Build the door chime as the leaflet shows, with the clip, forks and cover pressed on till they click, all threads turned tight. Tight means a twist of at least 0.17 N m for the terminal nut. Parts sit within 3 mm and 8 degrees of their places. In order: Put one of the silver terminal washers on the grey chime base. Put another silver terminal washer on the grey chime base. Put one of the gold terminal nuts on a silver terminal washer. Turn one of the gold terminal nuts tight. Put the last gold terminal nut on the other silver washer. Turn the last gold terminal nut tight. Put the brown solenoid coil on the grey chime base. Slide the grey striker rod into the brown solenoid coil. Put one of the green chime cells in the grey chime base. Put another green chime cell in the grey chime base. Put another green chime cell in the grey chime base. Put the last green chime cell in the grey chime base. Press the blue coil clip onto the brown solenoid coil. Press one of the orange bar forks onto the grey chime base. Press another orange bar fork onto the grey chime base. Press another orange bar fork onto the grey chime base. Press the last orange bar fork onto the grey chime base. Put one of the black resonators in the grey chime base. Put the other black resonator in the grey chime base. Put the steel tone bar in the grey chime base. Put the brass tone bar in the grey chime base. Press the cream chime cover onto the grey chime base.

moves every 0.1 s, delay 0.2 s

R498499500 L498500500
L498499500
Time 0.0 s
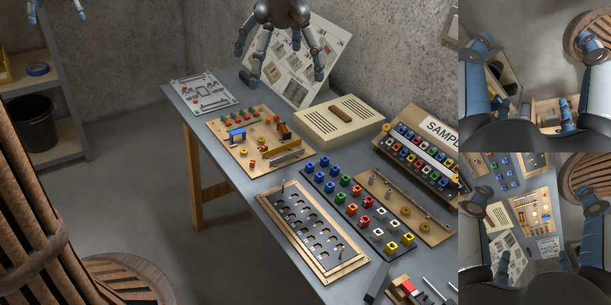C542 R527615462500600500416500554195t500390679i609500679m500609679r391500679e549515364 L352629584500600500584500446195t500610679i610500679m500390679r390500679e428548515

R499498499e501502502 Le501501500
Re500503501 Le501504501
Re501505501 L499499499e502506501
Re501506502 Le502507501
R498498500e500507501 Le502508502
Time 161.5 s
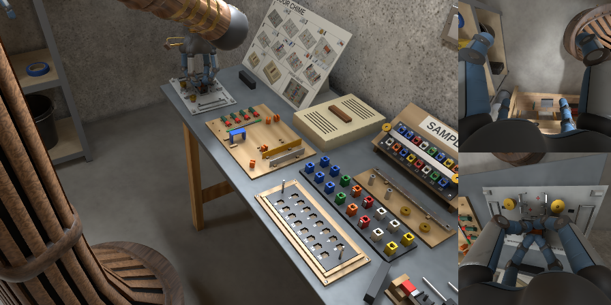C542 R472687559504597474537523590017t500481673i517491676m494517676r482504673e497600478 L289628576500600500598500479195t500610679i610500679m500390679r390500679e392564570

R500500498t500502499i488504492m504488492r505496497
R500499499t500496502i498504497m504498497r498496501
Rt500490505i509504502m504510502r490496505
R501499498t500490505i513505504m504514504r488496506
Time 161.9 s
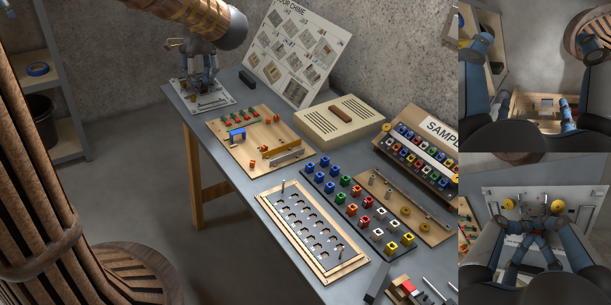C542 R472688559504597474537522590017t500481673i517491675m493517676r482504673e497600477 L289628576500600500598500479195t500610679i610500679m500390679r390500679e392564570

R501497496505500501500t500487503i519505504m505520504r484498505
R501496494510499502500t500492501i517506503m505517503r490499502
R501496493511499502500i511507501m503507500e519510475
R502496493511499502500i501503500m501502500
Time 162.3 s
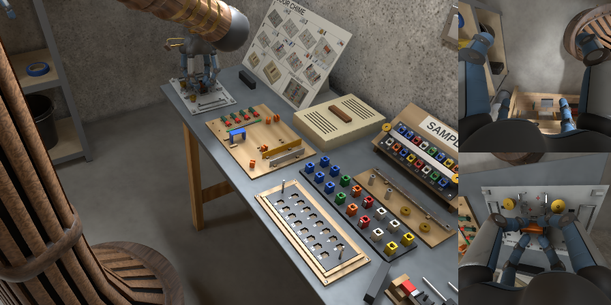C542 R473687559504597477536520591042t500469679i530495678m497530678r470500678e498601475 L289628576500600500598500479195t500610679i610500679m500390679r390500679e392564570

R502496494511499503500m500498500
R500496494510499503500i496499500
R500497496506500501500
Ri499500500
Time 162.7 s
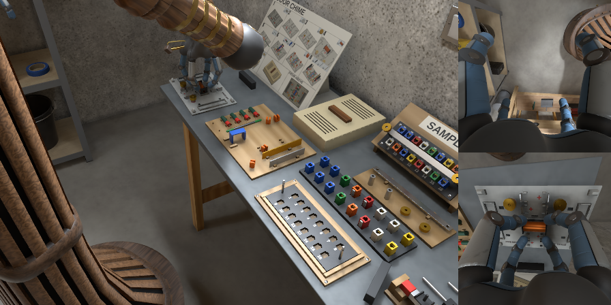C542 R473686557501600494534505594053t500464679i538501679m500537679r464500679e506607462 L289628576500600500598500479195t500610679i610500679m500390679r390500679e392565570

R500500499500500500500
hold
R501497498t500503500i496500500m500496500r503500500
R502490496t500508500i491500500m500491500r509500500
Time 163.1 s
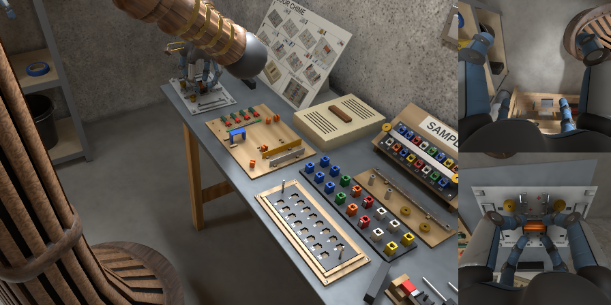C542 R473685557500600500534500594052t500464679i536500679m500536679r464500679e507609458 L289628576500600500598500479195t500610679i610500679m500390679r390500679e392565570

R505482492t500512500i487500500m500487500r512500500
R514481479t500512500i487500500m500487500r513500500
R524485464500499500500t500503499i495500498m500495498r505500498e520503467
R530492454500498501500t500507497i489500495m500489495r511500495e522505456
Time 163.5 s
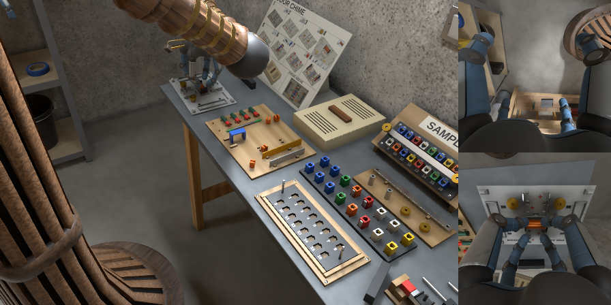C542 R474681555500600500534500594037t500472679i528500680m500529680r471500679e509608457 L289628576500600500598500479195t500610679i610500679m500390679r390500679e392565570

R533497449t500501500i497500499m500497499r502500499e520506451
R534500448499499500500t500505498i492500497m500492497r507500497e517506449
R534500448499498500500t500507496i489500494m500489494r511500495e515504450
R533500449499498500500t500510495i486500492m500486492r514500493e513501449
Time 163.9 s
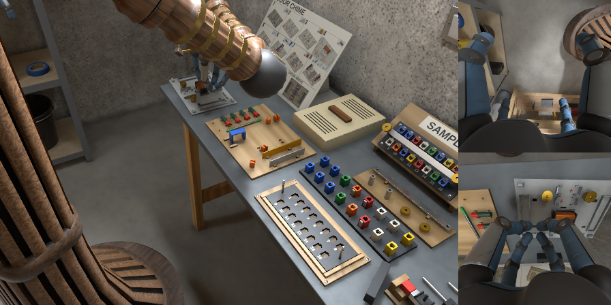C542 R487677534500600501532499595018t500480678i518500677m500518677r482500677e519612431 L290627576500600500598500479195t500610679i610500679m500390679r390500679e392564570

R534500449499498500500i491500495m500491495r509500495e511498450
R533502451t500494505i509501506m500509506r491501506e509496452
R529505455498499500500t500494503i507501504m500506504r493501504e507495458
R520508468t500495503i508501504m500507504r492501504
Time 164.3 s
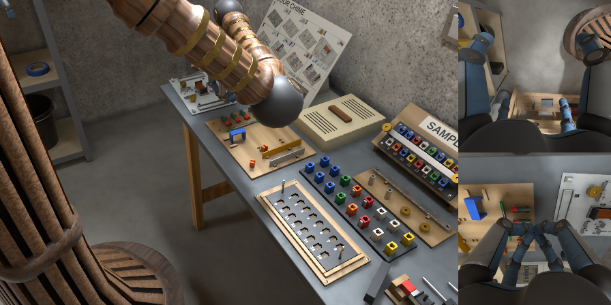C542 R500677515500600502530498595005t500487674i510499673m500511673r489499673e523612412 L289628576500600500598500479195t500610679i610500679m500390679r390500679e392564570

R512511482i504500502
R505508493m500503501r498500501
hold
R499499499
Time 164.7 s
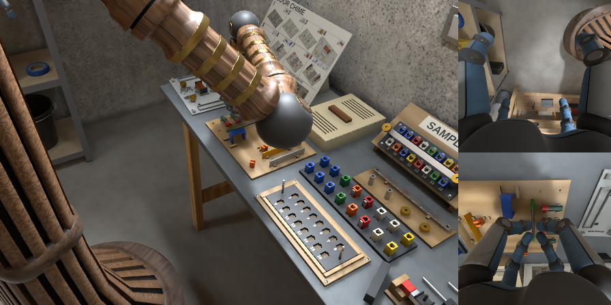C542 R509681501500600500529500596019t500480679i519500679m500519678r481500678e524611397 L290627576500600500598500479195t500610679i610500679m500390679r390500679e392564570

hold
hold
hold
R500505499
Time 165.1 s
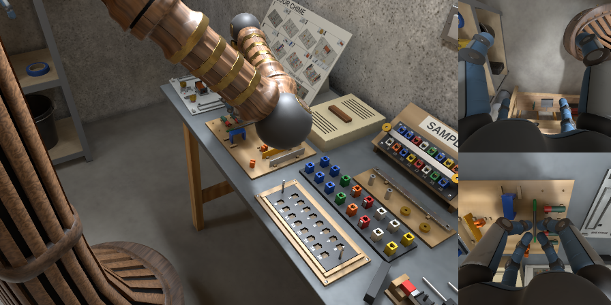C542 R509681501500600500529500596020t500480679i519500679m500520679r480500679e524611397 L290628576500600500598500479195t500610679i610500679m500390679r390500679e392564570

R500511499
R500516499
R499517499
R499513499
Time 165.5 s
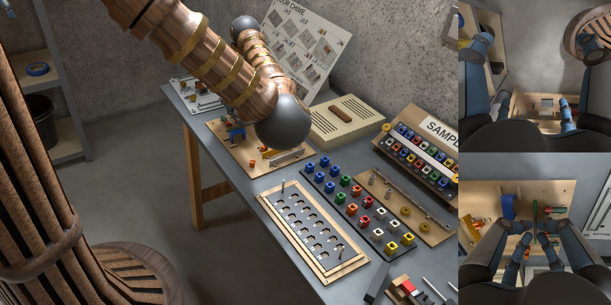C542 R509684500500600500529500596020t500480679i519500679m500520679r480500679e523612397 L290627576500600500598500479195t500610679i610500679m500390679r390500679e392564570

R499508499
R500504499
hold
hold
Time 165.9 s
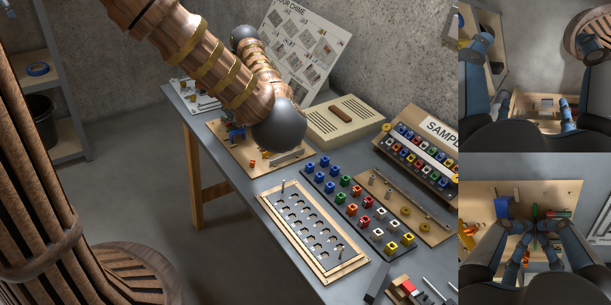C542 R509690501500600500529500596020t500480679i519500679m500520679r480500679e522614397 L290627576500600500598500479195t500610679i610500679m500390679r390500679e392564570

Rt500505500i495500500m500496500r504500500
hold
Rt500505500i495500500m500495500r505500500
Rt500505500i495500500m500495500r505500500
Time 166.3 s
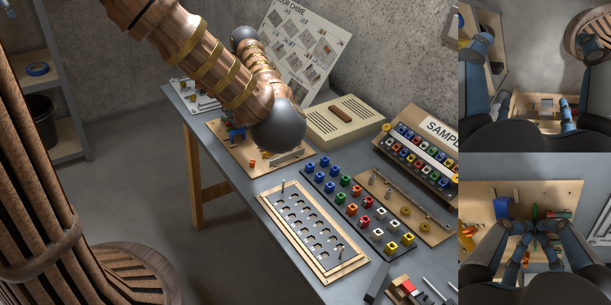C542 R509690501500600500529500596016t500483679i517500679m500518679r482500679e521614397 L289628576500600500598500479195t500610679i610500679m500390679r390500679e392564570

Rt500501500i499500500m500495500r505500500
R500500499m500499500r505500500
Rt500504498i495500497m500496497r504500498
Rt500508496i490500495m499492495r507500495
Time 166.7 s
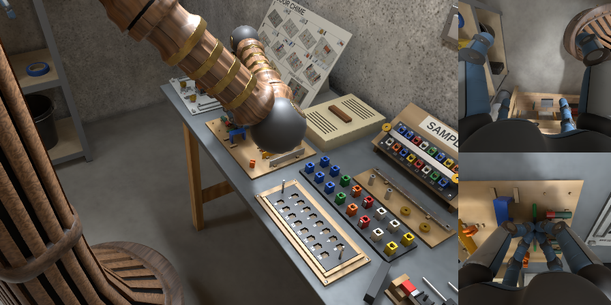C542 R509690501500600500529500596009t500486680i514500680m500514680r487500679e521614397 L289628576500600500598500479195t500610679i610500679m500390679r390500679e392564570

R499499499t500507497
R499496499t500505498
R500492499t500505498i492499496m500492496r507500496
R500486499t500506497i491499495m500491495r508500495
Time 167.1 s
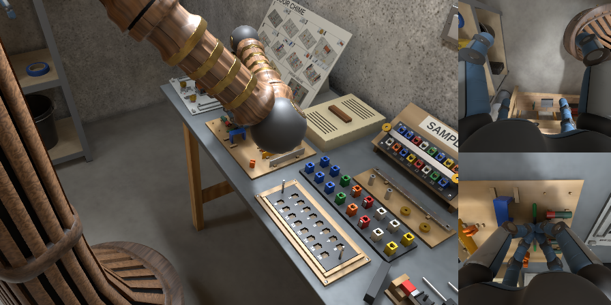C542 R509690501500600500529500596004t500489678i512501678m500513678r488500678e521614397 L290628576500600500598500479195t500610679i610500679m500390679r390500679e392564570

R499487499t500506496i490499494m500490494r509500494
R499493499t500507496i488499494m500489494r510500494
Rt500507495i487499492m499488493r512500493
Rt500508495i486499492m499487492r513500493
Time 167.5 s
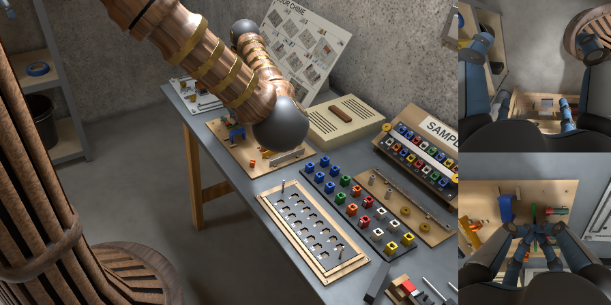C542 R509685501500600500529500596003t500490678i512501678m501512678r488500678e522613397 L290627576500600500598500479195t500610679i610500679m500390679r390500679e392564570

Rt500509495i485499491m499485492r514500492
Rt500510494i484499490m499484491r515500491
Rt500511494i483499489m499483490r516500490
R499500499
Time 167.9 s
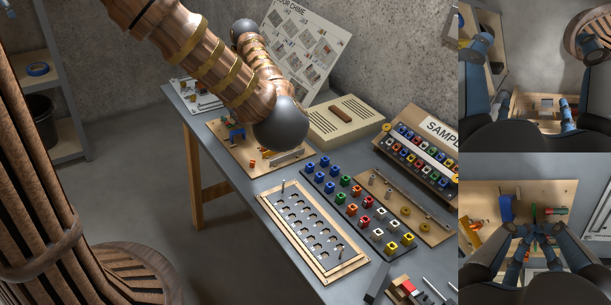C542 R509685501500600500529500596003t500490678i511501678m501512678r488500678e522613397 L290628576500600500598500479195t500610679i610500679m500390679r390500679e392564570

hold
hold
hold
R497488503501501500500
R493478510501504500500
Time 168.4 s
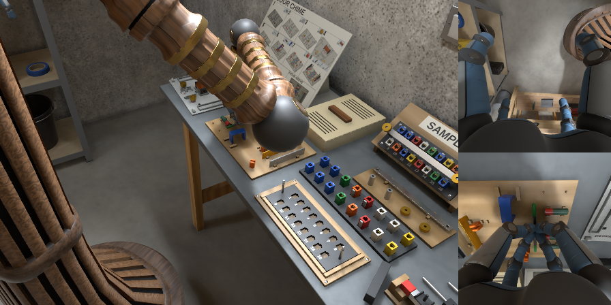C542 R509685501500600500529500596003t500490678i511501678m501512678r488500678e522613397 L290627576500600500598500479195t500610679i610500679m500390679r390500679e392564570

R483479525500512500500e498503532
R474487541499520500500e490509549
R469493549499524500500e481513556
R468498550500527500500e476513554
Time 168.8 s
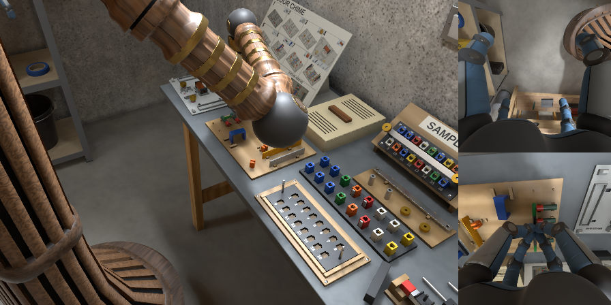C542 R506678506500600501537500593003t500490678i511501678m501512678r488500678e522613403 L290627576500600500598500479195t500610679i610500679m500390679r390500679e392565570

R469500548501530500500e483503552
R469500548501532500500e493490553
R469499550502533500500e493485555
R469498551502534500500e483490553
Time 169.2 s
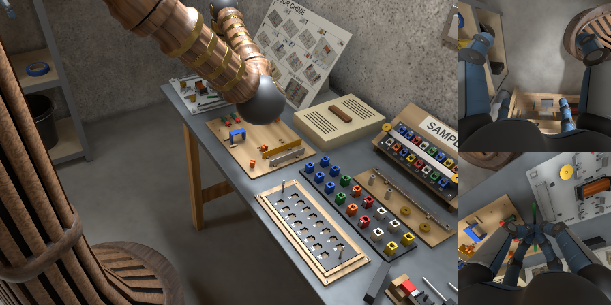C542 R492677529499600499571502570003t500490678i511501678m501512678r488500678e515617427 L289628576500600500598500479195t500610679i610500679m500390679r390500679e392564570

R468498552502535500500e473495551
R468499552502534500500e469495550
R468500552502532500500e468491549
R468501551503531500500e466488548
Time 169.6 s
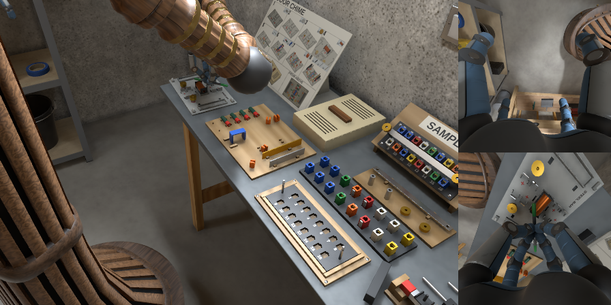C542 R479677552498600499597502525003t500490678i511501678m501512678r488500678e508613451 L290628576500600500598500479195t500610679i610500679m500390679r390500679e392564570

R471508547503528499500e465487543
R476517541502523499500e465487537
R485522525502516500500e471496523
R495522510503509500500e482504507
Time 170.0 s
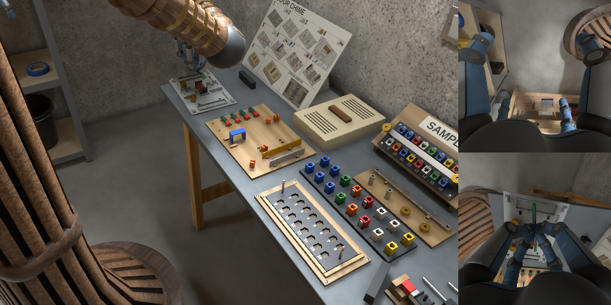C542 R465679574499600500598501479002t500490678i511501678m501512678r488500678e493608473 L289628576500600500598500479195t500610679i610500679m500390679r390500679e392564570

R501514501
R503504498
hold
hold
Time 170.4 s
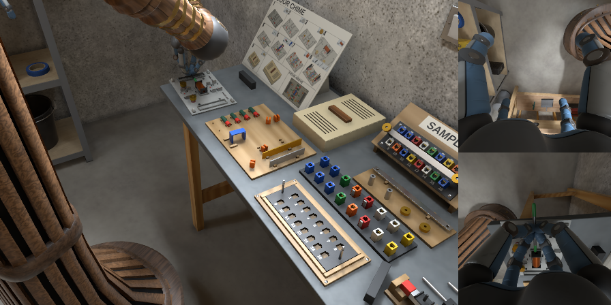C542 R461688582499600501593501463002t500490678i511501678m501512678r488500678e484608478 L289628576500600500598500479195t500610679i610500679m500390679r390500679e392564570

hold
hold
hold
R502499498
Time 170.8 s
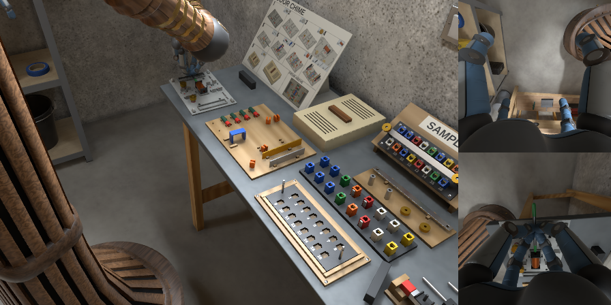C542 R461688582499600503593502464002t500490678i511501678m501512678r488500678e485608478 L289628576500600500598500479195t500610679i610500679m500390679r390500679e392564570

hold
hold
hold
R501498495
